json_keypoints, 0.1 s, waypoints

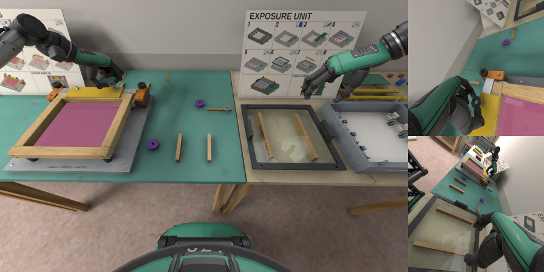R 480 -337 159, 0 0 -100, 26 96 0, 63, tips 15 8 124, 24 86 126, 6 86 126, -10 40 66, -21 39 59. L 613 338 96, -2 0 -100, -70 71 1, 11, tips 17 -28 107, 18 -64 108, 6 -44 65, -10 -42 57, -22 -41 52. Base. Head 0 46. Camera 143 0 441, 57 0 -82, 0 -100 0
{"right": {"points": [479.9, -337.5, 278.8, 469.3, -377.4, 158.7, 491.1, -297.3, 158.9], "thumb": [14.9, 7.9, 124.4], "index": [23.7, 86.0, 125.7], "middle": [6.0, 85.7, 125.8], "ring": [-10.0, 40.0, 66.0], "little": [-21.2, 39.2, 59.3]}, "left": {"points": [615.3, 338.3, 216.4, 602.1, 349.3, 96.6, 623.9, 327.1, 96.2], "thumb": [17.3, -28.0, 106.6], "index": [17.7, -63.9, 107.9], "middle": [6.2, -44.4, 64.6], "ring": [-10.5, -42.0, 57.3], "little": [-21.9, -41.3, 52.1]}, "base": [0.0, 0.0, 0.000], "head": [0.001, 0.808]}

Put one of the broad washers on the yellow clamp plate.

{"right": {"points": [480.5, -337.3, 279.0, 469.9, -377.2, 158.9, 491.8, -297.0, 159.1], "thumb": [15.0, 8.3, 124.4], "index": [23.7, 86.1, 125.7], "middle": [6.0, 86.0, 126.0], "ring": [-10.3, 40.1, 65.2], "little": [-20.9, 39.3, 59.3]}, "left": {"points": [619.1, 341.8, 209.7, 604.6, 343.6, 90.2, 618.6, 329.3, 89.9], "thumb": [16.8, -30.0, 104.9], "index": [18.1, -59.5, 106.4], "middle": [6.2, -44.5, 64.6], "ring": [-10.6, -42.2, 57.1], "little": [-21.3, -40.3, 52.7]}, "base": [0.2, 0.2, 0.000], "head": [0.002, 0.796]}
